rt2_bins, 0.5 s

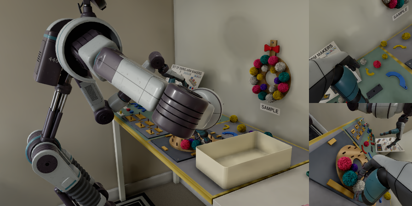R 530 -255 50, 37 -4 -93, 13 99 1, 33, tips 20 31 153, 35 82 155, 7 85 155. L 641 173 151, 0 1 -100, -100 0 0, 119, tips 21 14 152, 30 -130 154, 6 -130 154. Base. Camera -213 -1273 620, 42 86 -29, 89 -45 -5

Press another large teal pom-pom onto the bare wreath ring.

0 128 128 130 128 128 128 159 129 124 128 127 134 128 129 132 128 128 128 128 128 128 128 0 128 128 128 128 128 128 128 128 128 128 128 128
